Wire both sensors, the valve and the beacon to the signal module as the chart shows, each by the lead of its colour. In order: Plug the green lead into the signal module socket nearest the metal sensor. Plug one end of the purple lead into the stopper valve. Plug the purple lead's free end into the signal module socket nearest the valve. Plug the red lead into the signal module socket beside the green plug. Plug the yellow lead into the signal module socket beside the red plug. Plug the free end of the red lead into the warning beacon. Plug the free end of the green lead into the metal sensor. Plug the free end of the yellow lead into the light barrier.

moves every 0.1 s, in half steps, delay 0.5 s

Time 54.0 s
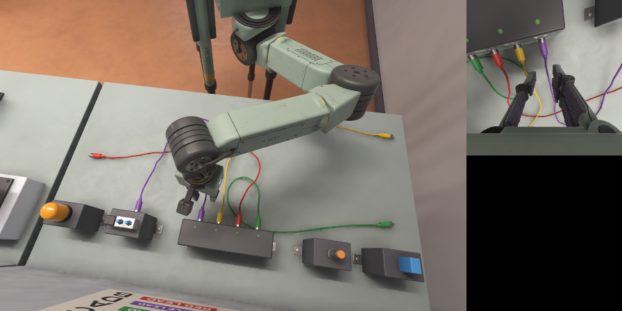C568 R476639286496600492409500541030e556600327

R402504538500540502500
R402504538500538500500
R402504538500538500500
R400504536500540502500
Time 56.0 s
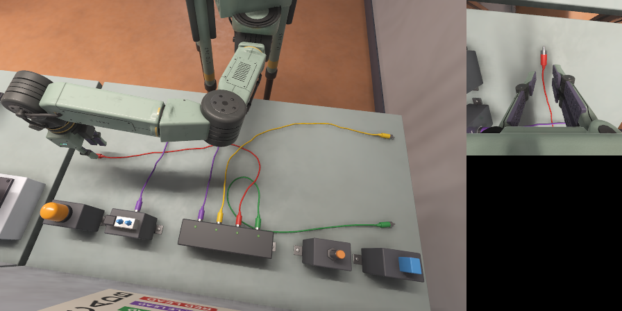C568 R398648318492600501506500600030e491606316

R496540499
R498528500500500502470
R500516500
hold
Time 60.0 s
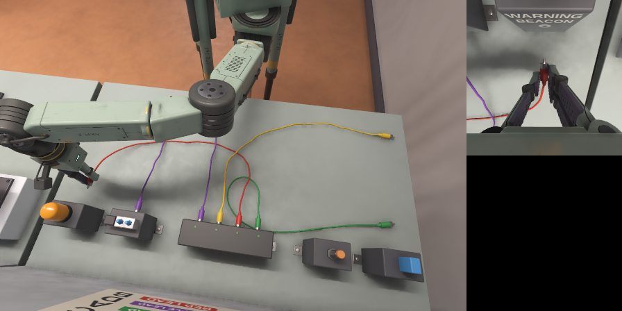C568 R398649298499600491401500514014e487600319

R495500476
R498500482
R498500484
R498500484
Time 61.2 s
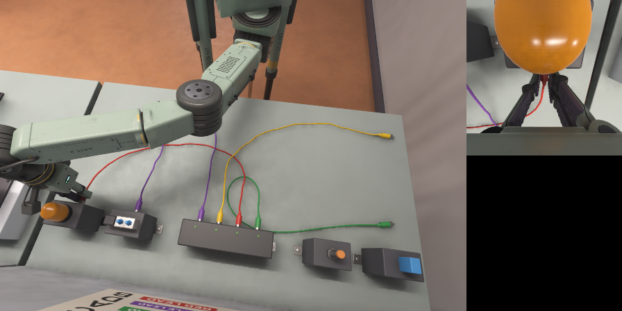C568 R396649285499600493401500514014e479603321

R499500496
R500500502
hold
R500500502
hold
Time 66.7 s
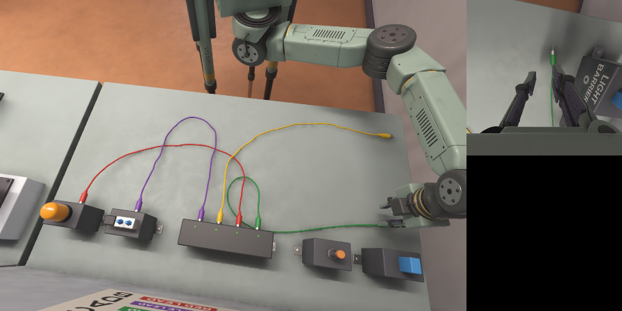C568 R596648270508600501506501400030e588603358

R522528485
R522542485
R513548490
R505540495500500498500
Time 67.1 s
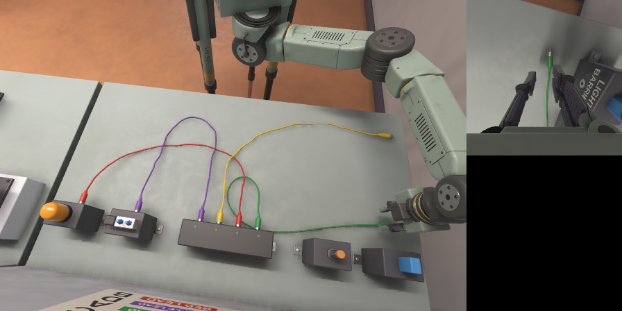C568 R595648269508600501508500400030e588603358

R502528500500500498470
R500516500
R500508500
hold
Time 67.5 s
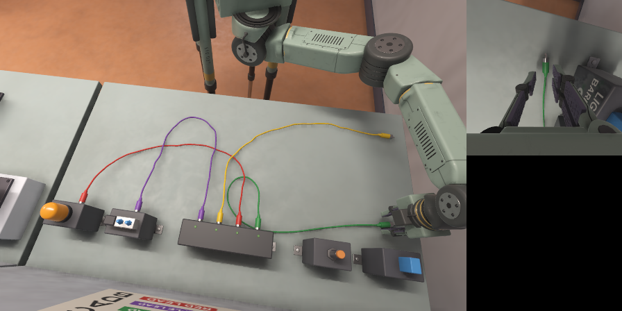C568 R599655267508600501507500400030e588608356

hold
hold
hold
hold
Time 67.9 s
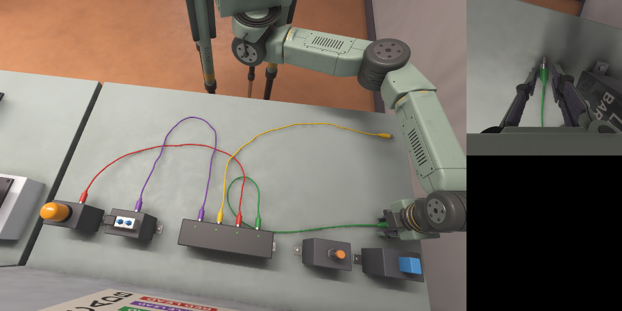C568 R600660267509600501508500400022e589609356

R499478508500508500500
R500458516500520500500
R499444520500530500500
R497448521500534502500
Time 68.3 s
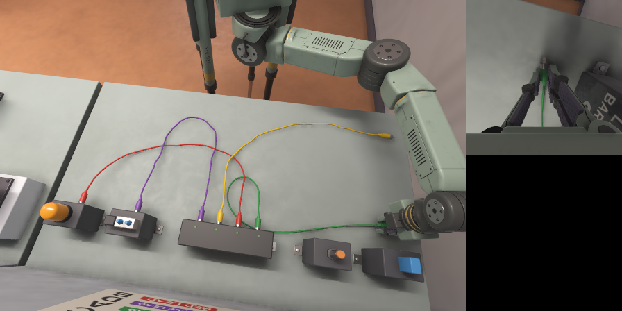C568 R599660266509600501507500400014e589609356

R493448519500538500500
R491450519500538500500
R485450520502540500500
R480452519502540500500
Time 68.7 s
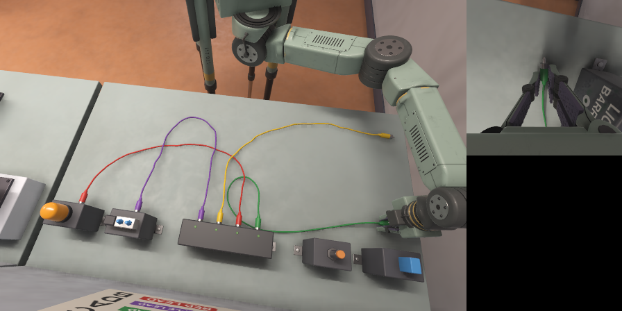C568 R599654269509600499498500400014e590606359

R474456518500538500500
R468460517500538502500
R462466515500540502500
R455472512500540500500
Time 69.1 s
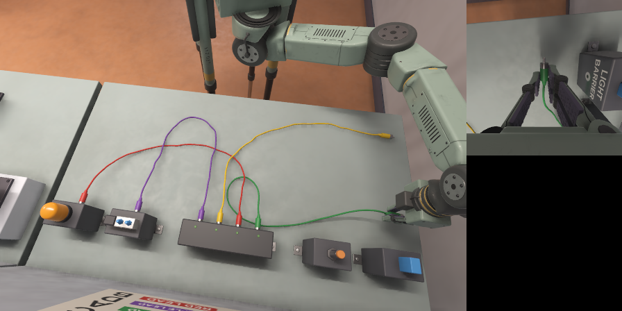C568 R598643273509600497471499404014e590601363

R449480511502540500500
R447488509502538500500e500502500
R444494506500538502500e502508498
R444500504500538502500e501508496
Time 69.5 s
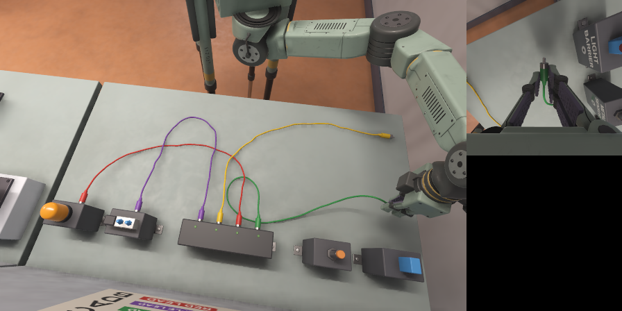C568 R591634277507600494443500418014e591598367

R444504502500540502500e501508494
R445510499500540500500e501510492
R447518499500538500500e503516490
R447522499500538500500
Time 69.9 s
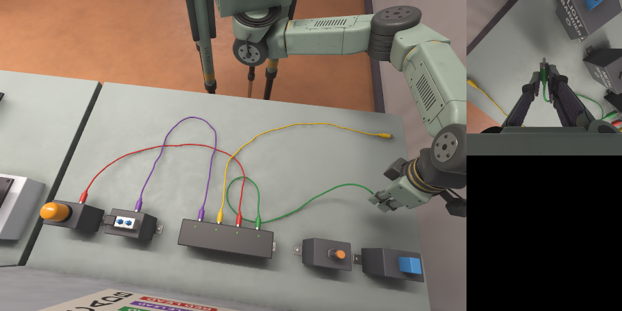C568 R581631279507600493424500435014e591598368

R453530496500540502500
R461538495500540502500
R471544492500538500500
R477548491500538500500
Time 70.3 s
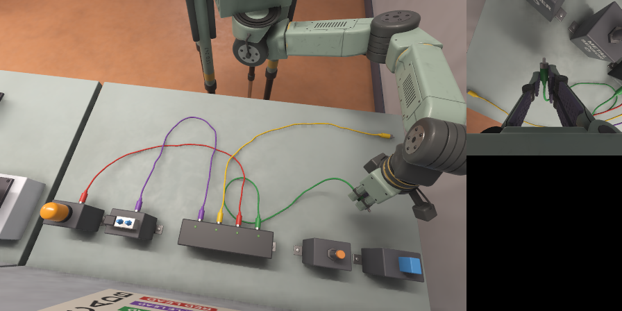C568 R570632279504600491409500459014e591600366

R483550490500538500500
R491548491500536500500
R497532494500524500500
hold
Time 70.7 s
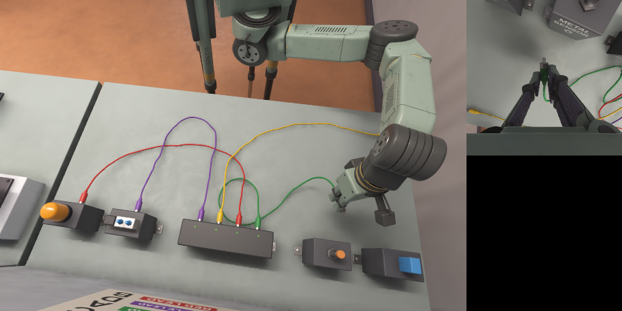C568 R561639278501600491401500486014e592605364

hold
R500498500500500500500
R500500498
R498500486
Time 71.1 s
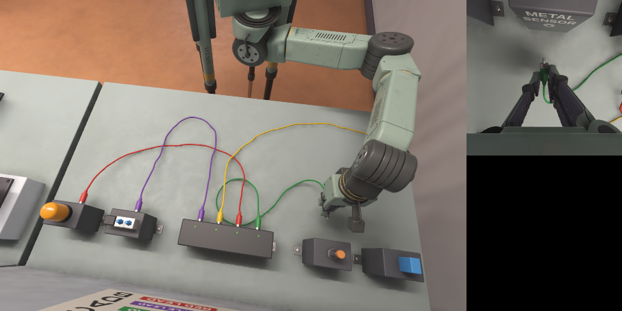C568 R558649276499600491401500512014e593611362

R496500472500502500500
R493498463
R493500461500502500500
R495500466
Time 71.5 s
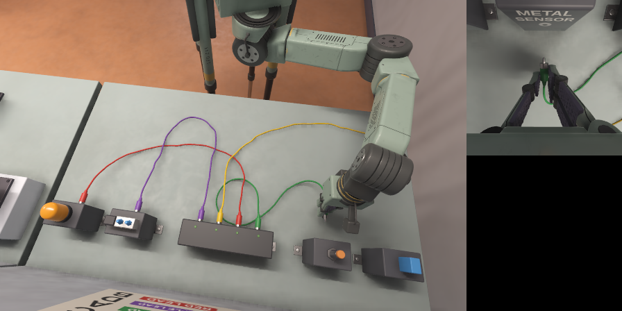C568 R558649276499600491401500514014e593611362

R496500474
R498498482
R498500484
R498500484
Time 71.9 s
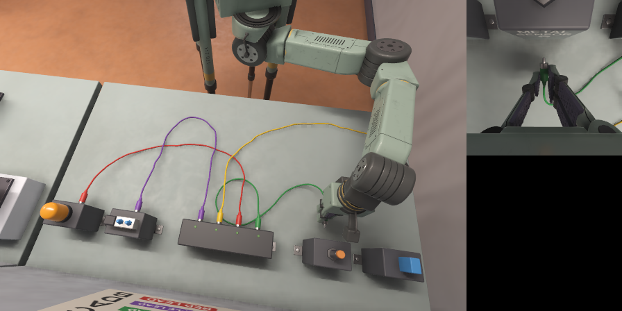C568 R557649270498600492401500515014e589610356

R498500484
R498500482
R497500478
hold
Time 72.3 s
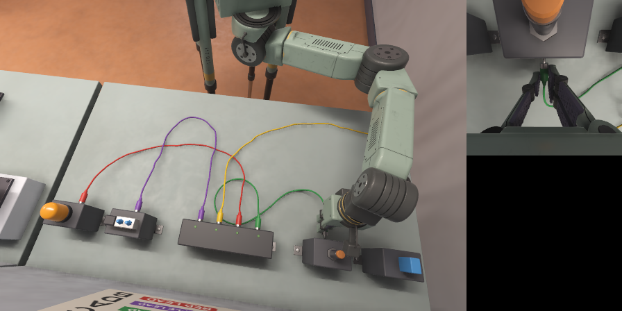C568 R556649265499600491401500515014e587610352

hold
R499500496
R501500504
hold
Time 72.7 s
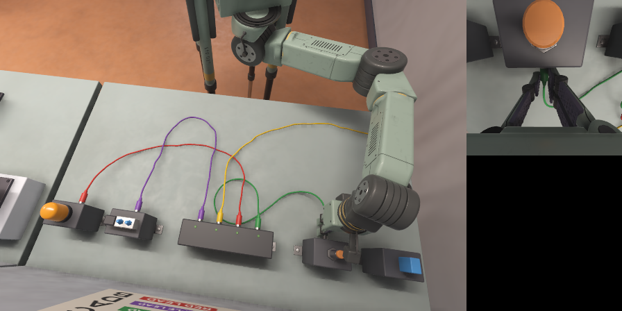C568 R556649263499600493401500515014e585610350

hold
hold
hold
hold
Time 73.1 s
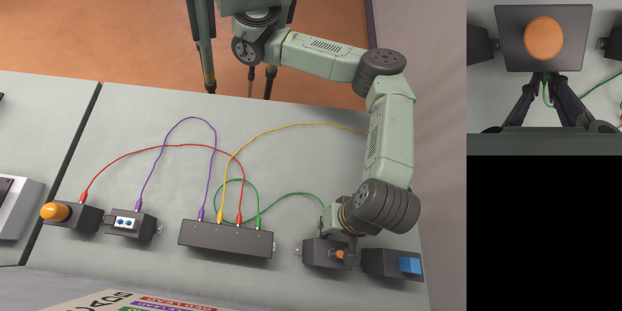C568 R556649262499600492401500515014e586610350

R500498502500500500516
R500498500
hold
R501494504
R507482519500492500500
R513468537500484500500
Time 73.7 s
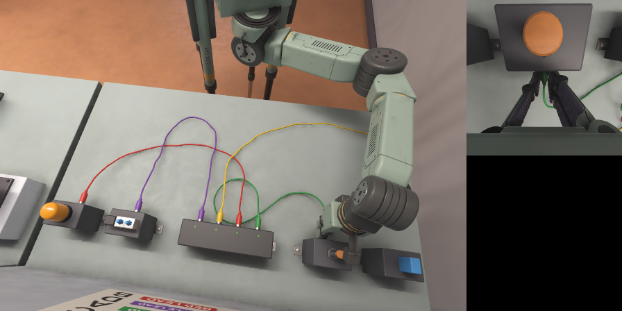C568 R556649262499600491401500515014e586610351

R524464555500474500500
R534464568500464500500
R545470577502458500500
R549478576502460502500
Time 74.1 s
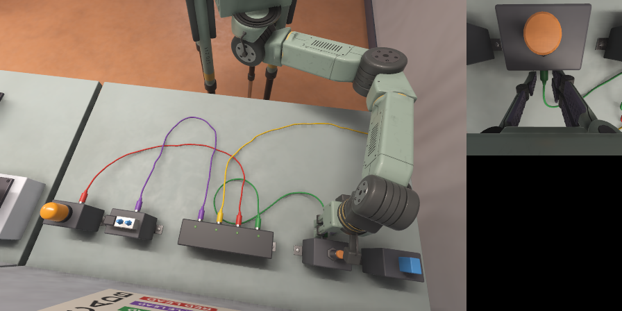C568 R556648263499600491401500514030e586609352

R553486576502460502500
R555490575500460500500e524498575
R559494575502460500500
R561498574502458502500
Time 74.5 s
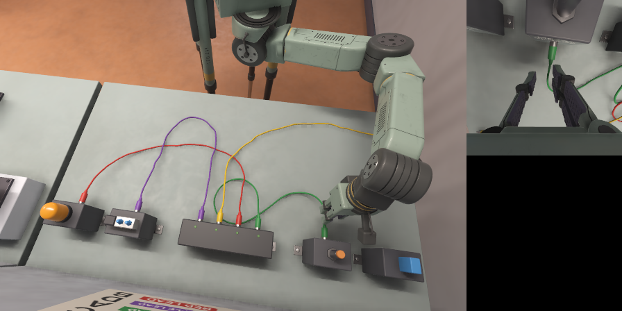C568 R561641275501600490400500493030e592605364

R558500571502460502500
R560502572500460500500
R560504570500460500500
R562504572502458500500
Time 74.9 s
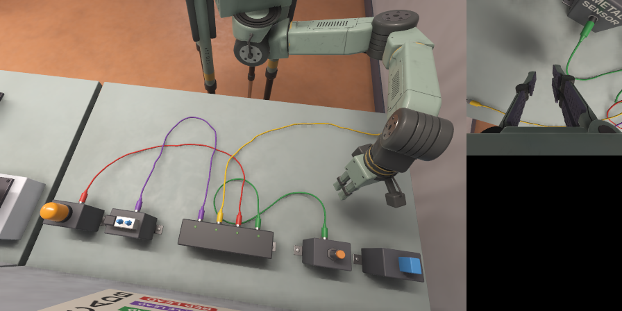C568 R573638291504600491406500465030e597604381

R560504570502460500500
R562504572502460500500
R560506570502460500500e488488572
R560510570502458500500e480476573
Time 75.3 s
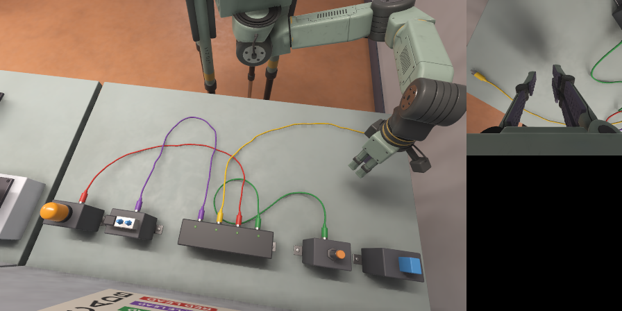C568 R587638308505600492423499437030e600604397

R558518569500460500500e481484569
R556526567500460500500
R543534549500460500500
R526538531502462500500
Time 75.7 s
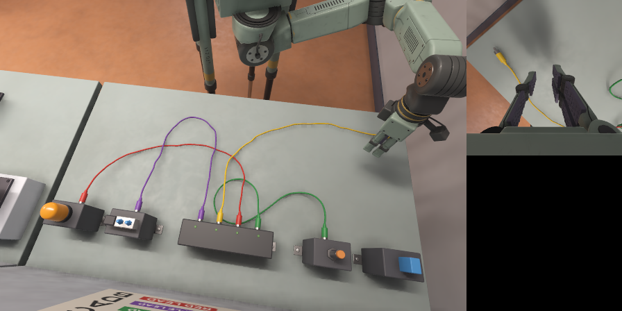C568 R598639320507600494441500419030e599603412

R510526511502476500500
R503510504
hold
hold
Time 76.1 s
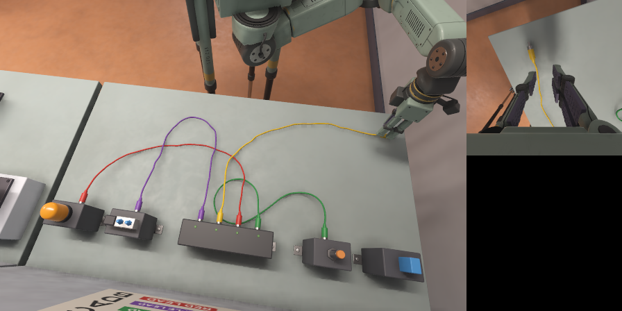C568 R610643334508600497467499406030e595602425

R516514496
R527530492
R527544492498502500500
R515546494498504498500
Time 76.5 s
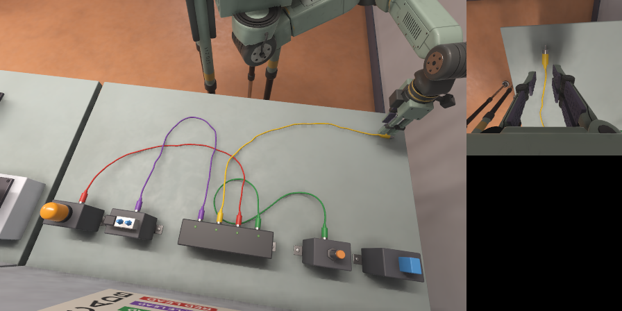C568 R612648337508600499481500402030e595603426

R506540497
R502528500500500498470
R500516500
R500506500500500500500
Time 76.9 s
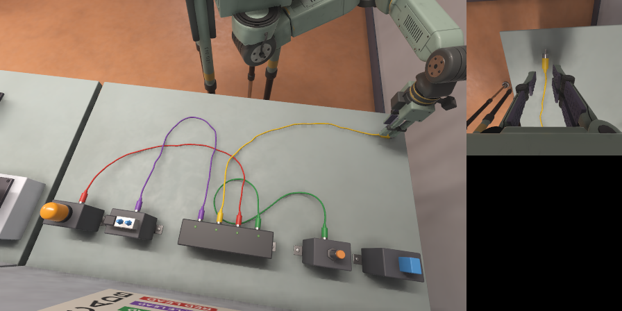C568 R615652336508600499481500402030e597605425

hold
hold
R500500500
hold
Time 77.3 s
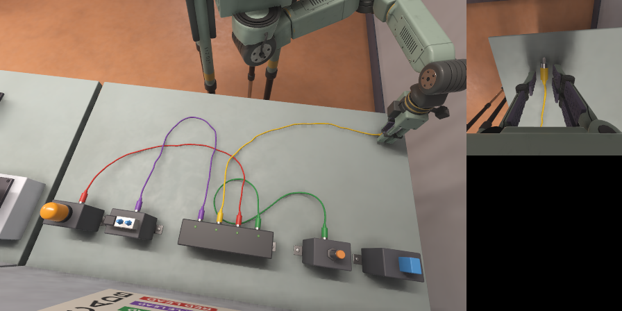C568 R617659335509600498480500402027e597608425

hold
hold
R497476496500510500500
R496454488500520500500
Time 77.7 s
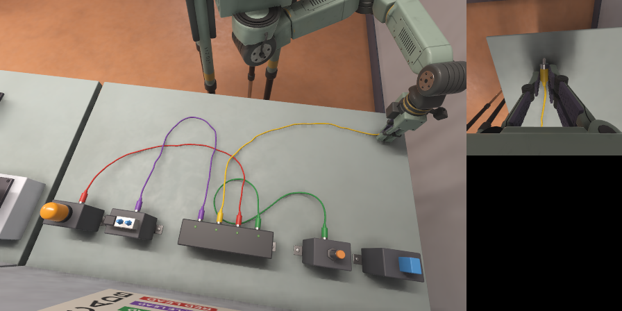C568 R617660335509600498480500402014e597609425

R493442475500528500500
R489448463500534500500
R485456452500540500500
R482464442500540500500
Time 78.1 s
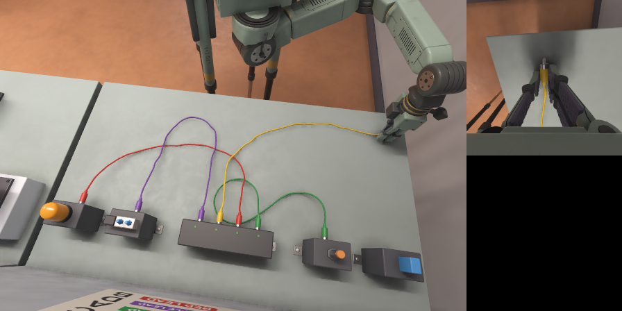C568 R617659335509600498479500402014e597608425

R479474438500540500500
R479482436500538500500
R479488432500540500500
R479492432500540498500
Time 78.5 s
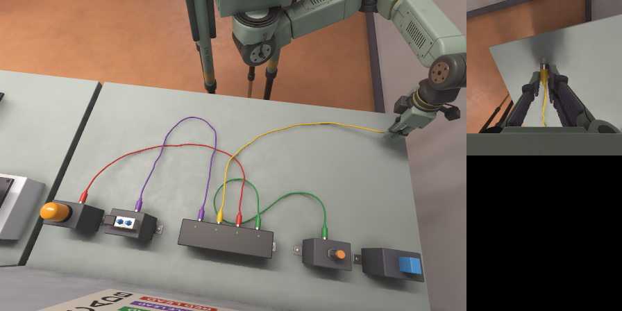C568 R615648329508600496458500409014e598604419

R479496432498540498500
R479498434498538500500
R477500433500540500500
R479502432500538500500
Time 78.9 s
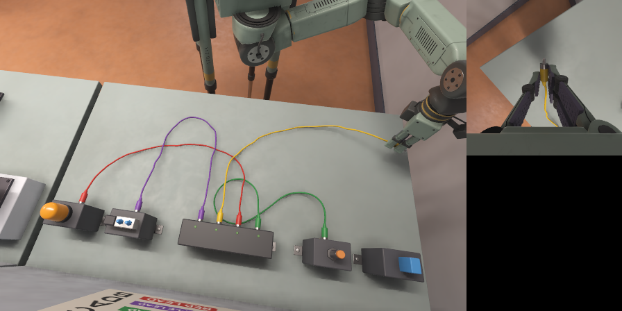C568 R610643315506600494432500427014e599603406

R479502434498538500500
R479502434498538500500
R479504432498540498500
R479508432500538498500
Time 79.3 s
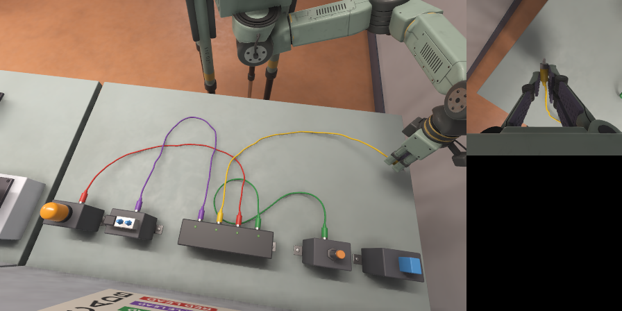C568 R606642302504600493415500447014e599604393

R479514434500538498500
R481518436500540500500
R484524446498540500500
R490528459498536500500
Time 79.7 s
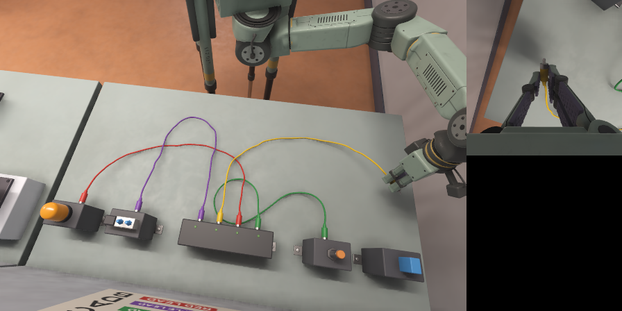C568 R601643288502600492404499472014e597605379

R495520478498522498500
R499508492
hold
R500500500500500500500
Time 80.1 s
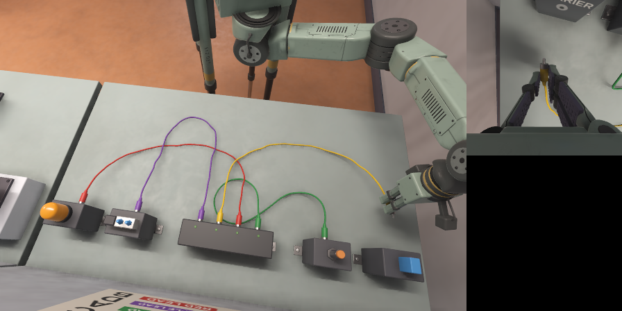C568 R597646275500600492400500500014e594608366

R500500498
R496500486
R494498473
R493498461500502500500
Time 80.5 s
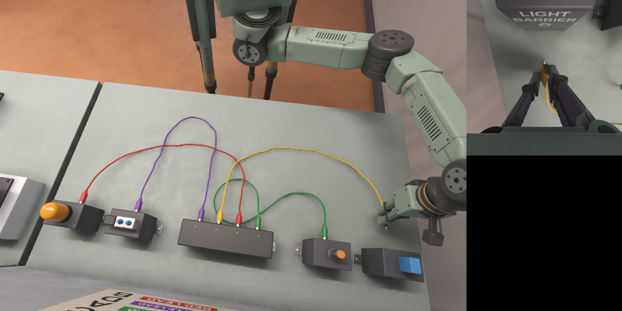C568 R596649271499600491401500514014e593609364

R494500458500502500500
R495500466
R496500474
R497500480
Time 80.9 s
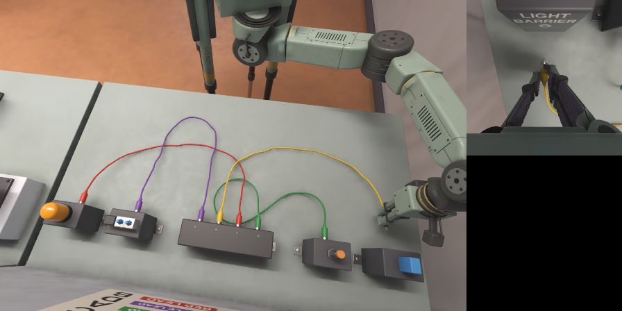C568 R596649269499600491401500514014e592609361

R500500484
R498500484
R498500484
R498500482
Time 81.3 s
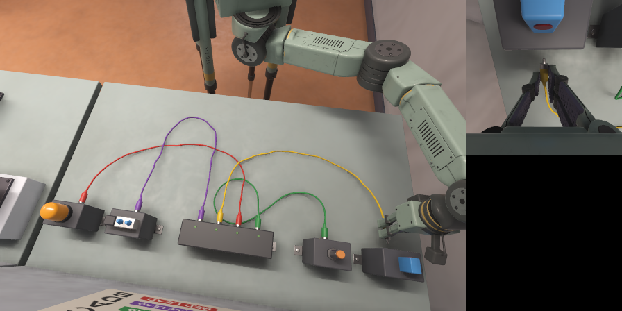C568 R594649261498600491401500515014e588609354

R497500478
hold
R498500488
hold
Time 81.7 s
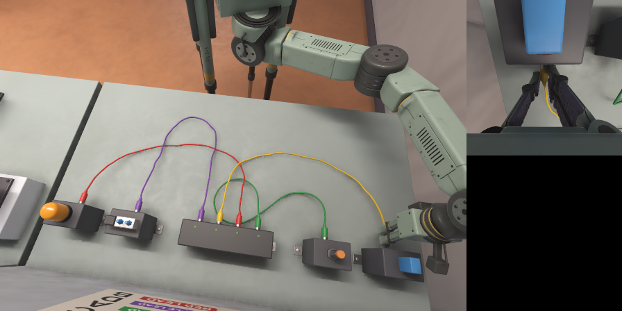C568 R594649258499600492401500515014e585609350

hold
R499500496
R500500502
R501500504
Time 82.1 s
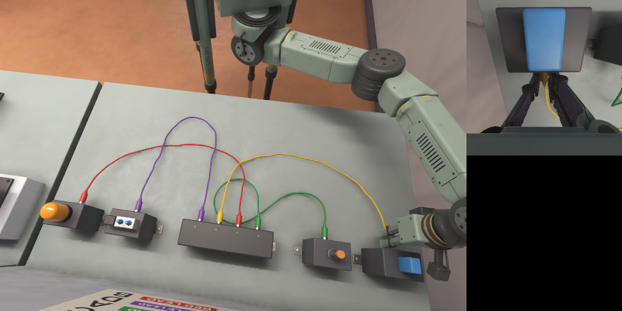C568 R594649257498600493401500515014e584609348

hold
hold
hold
hold
R500500500502500500516
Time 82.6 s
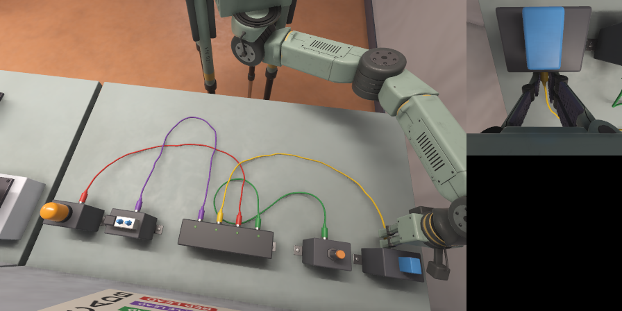C568 R594649257499600491401500515014e585609350

hold
R500498500
R501494504
R502478518
R505464536
R507450553
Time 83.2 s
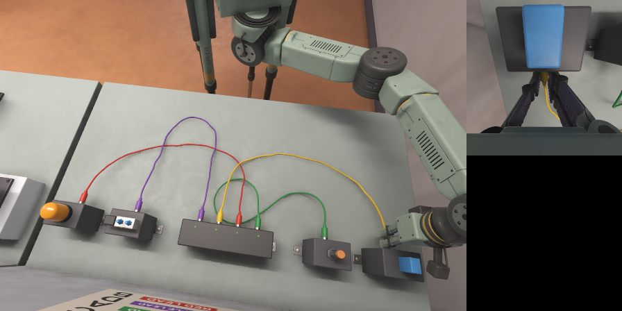C568 R594649257499600491401500515015e585609349

R509448563500500502540
R510446569500500502540
R510448575500500500540
R510454575500500500540e523486563
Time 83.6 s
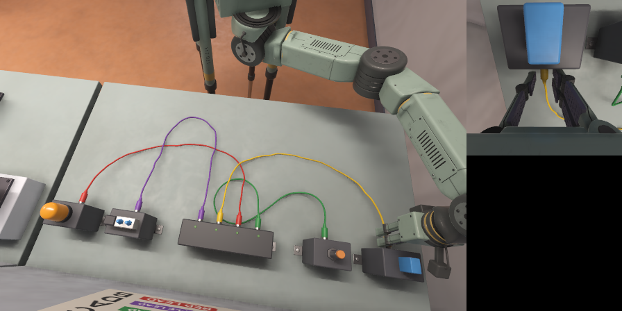C568 R594646259499600492401500515030e586607353

R511456581502500502540
R511460579502500502540
R511460583502500502540
R511464581500500502540
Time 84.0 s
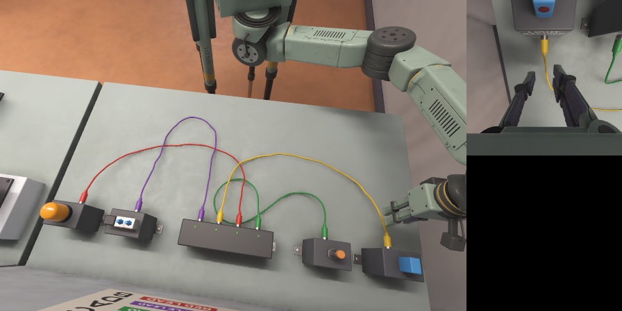C568 R596635272499600491401500515039e592602365

R511466579500500502540
R509470567502500500532
R507476553
R504486530
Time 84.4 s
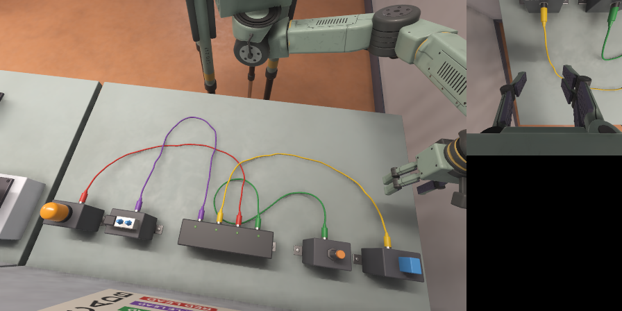C568 R599626289499600491401501515074e595599380

hold
R500500500
hold
hold
